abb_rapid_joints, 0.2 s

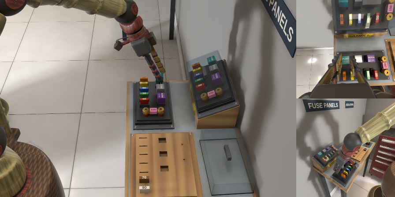R joints -52 0 39 84 -25 42 61, 475 443 71, 39 5 -92, 13 -99 1, 27. Torso joints 86. Camera 548 -599 906, -8 73 -68, 99 10 0
MoveAbsJ [-52.0,0.0,39.1,84.5,-24.8,42.0,60.7], vmax, fine, tool0;
g_MoveTo 26.5;
Set_torso [86.1];

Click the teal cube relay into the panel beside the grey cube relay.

MoveAbsJ [-51.8,0.0,39.3,84.6,-24.6,41.2,60.6], vmax, fine, tool0;
g_MoveTo 0.0;
